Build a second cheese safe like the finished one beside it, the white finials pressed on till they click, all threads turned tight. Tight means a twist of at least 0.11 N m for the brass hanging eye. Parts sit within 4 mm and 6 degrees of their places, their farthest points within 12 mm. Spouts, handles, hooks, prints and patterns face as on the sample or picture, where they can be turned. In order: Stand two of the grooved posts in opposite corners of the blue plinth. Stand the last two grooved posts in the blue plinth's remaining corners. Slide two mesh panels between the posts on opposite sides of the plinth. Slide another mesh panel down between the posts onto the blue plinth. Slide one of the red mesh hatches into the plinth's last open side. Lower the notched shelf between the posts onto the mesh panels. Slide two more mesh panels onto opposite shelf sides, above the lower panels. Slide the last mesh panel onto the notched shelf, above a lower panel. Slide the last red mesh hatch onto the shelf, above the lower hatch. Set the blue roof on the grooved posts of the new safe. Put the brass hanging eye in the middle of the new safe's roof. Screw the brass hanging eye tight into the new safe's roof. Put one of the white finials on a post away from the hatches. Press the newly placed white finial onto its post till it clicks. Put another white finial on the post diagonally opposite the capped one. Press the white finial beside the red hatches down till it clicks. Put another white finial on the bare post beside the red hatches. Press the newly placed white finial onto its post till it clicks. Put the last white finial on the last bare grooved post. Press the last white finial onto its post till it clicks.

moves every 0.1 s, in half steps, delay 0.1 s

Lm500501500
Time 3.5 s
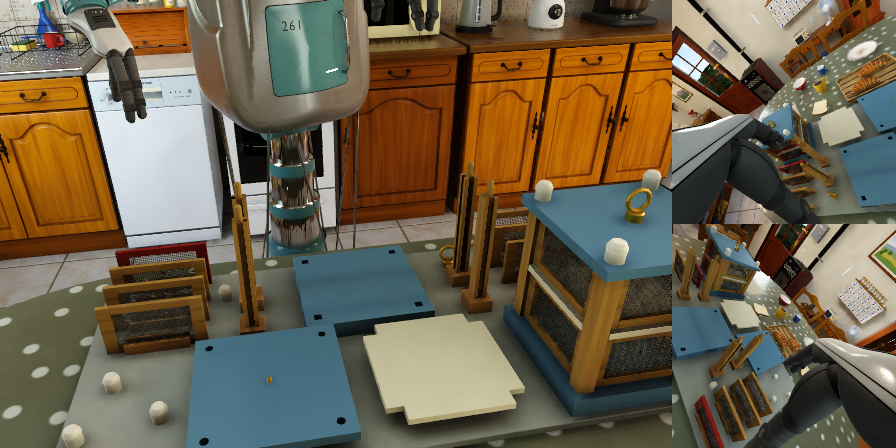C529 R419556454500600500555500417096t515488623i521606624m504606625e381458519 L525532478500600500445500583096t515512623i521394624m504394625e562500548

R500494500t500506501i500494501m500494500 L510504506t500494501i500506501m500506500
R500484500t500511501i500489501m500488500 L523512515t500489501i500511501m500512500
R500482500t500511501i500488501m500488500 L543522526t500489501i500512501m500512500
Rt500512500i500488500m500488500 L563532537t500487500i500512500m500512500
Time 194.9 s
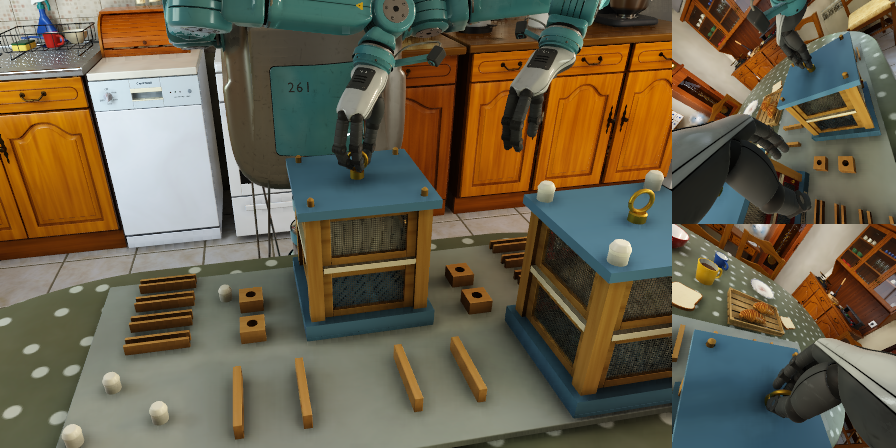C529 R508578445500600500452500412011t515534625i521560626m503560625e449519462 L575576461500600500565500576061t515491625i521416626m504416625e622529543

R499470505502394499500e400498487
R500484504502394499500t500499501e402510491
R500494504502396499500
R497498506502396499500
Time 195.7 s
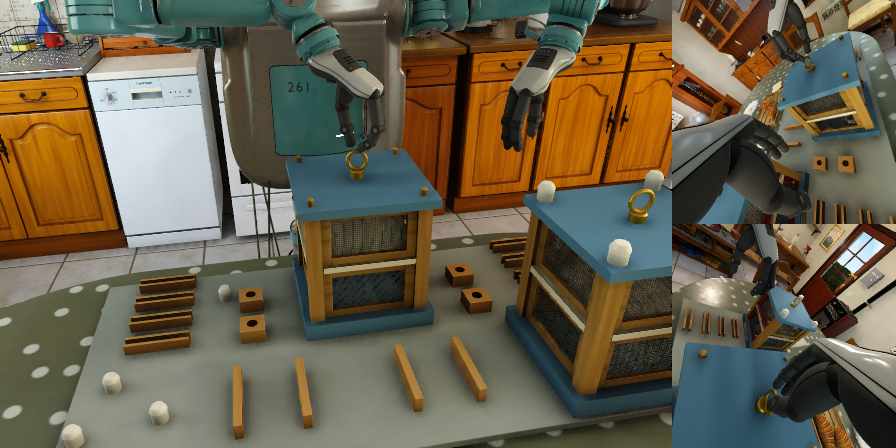C529 R507571448499600500586500449012t515533625i521560626m504560625e413523460 L575576461500600500565500576061t515491625i521416626m504416625e622530543

R496500500500408500500e508534493
R495500499500404500500
R495500499500398500500
R495502499502394499500
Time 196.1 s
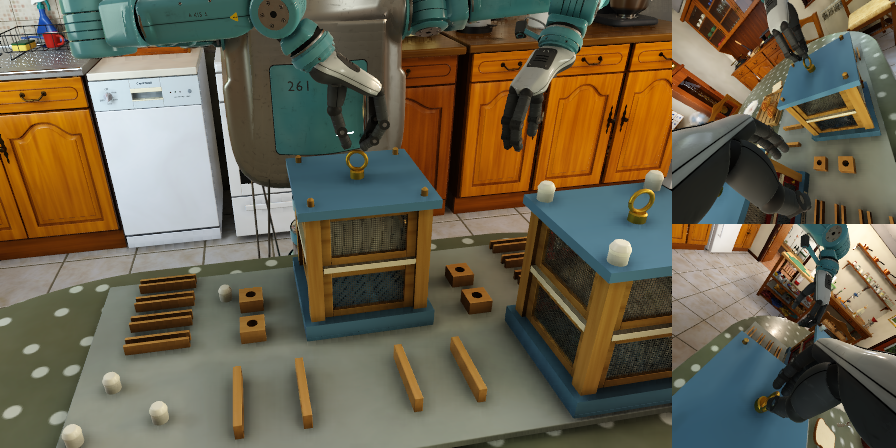C529 R506571447499600500597501523012t515533625i521560626m504560625e417533458 L575576461500600500565500576061t515491625i521416626m504416625e622529543

R496502498502392499500e590518491
R498512497500392500500
R498528497498394501500
R499536498498432501500
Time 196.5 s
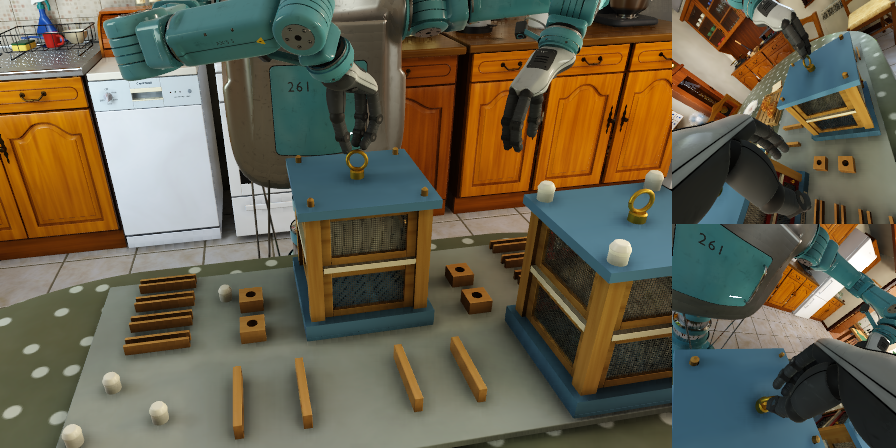C529 R505573447500600501553499585012t515533625i521560626m504560625e438537457 L575576461500600500565500576061t515491625i521416626m504416625e622530542

R500530500498512501500e483510498
R499520503498574504500e420516494
R499510503499598503500e398512497
R505502504498602501500
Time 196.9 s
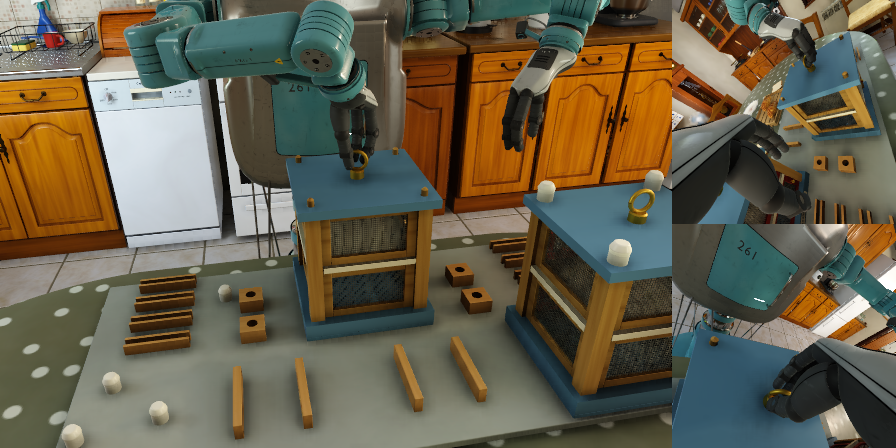C529 R505579447499600500565500576012t515533625i521560626m504560625e428540457 L575576461500600500565500576061t515491625i521416626m504416625e622529543

R506500503498604501500t500500499
R505500501499602498500
R504500500499596498500m500500501
R504500500499592498500e473452509
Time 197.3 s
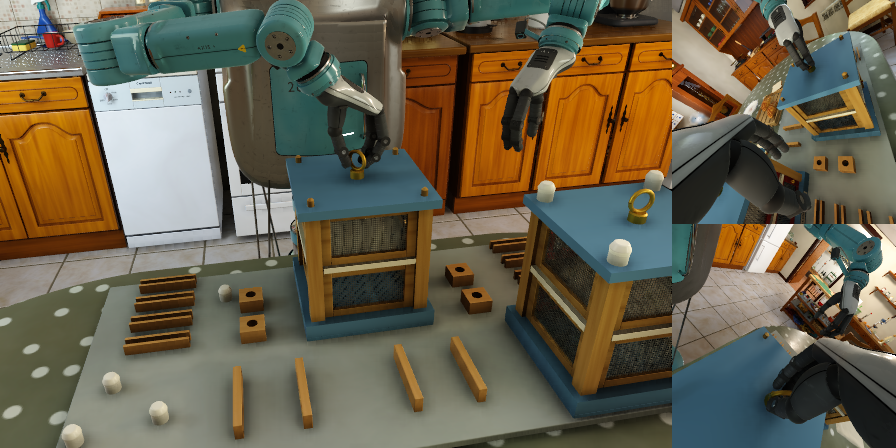C529 R506579448499600500598501520013t515533625i521560626m504561625e415537458 L575576461500600500565500576061t515491625i521416626m504416625e622530543

R504500500500592500500
R503500498500594500500m499499500e512474500
R505502497500598500500t500501500
R506500494499600498500
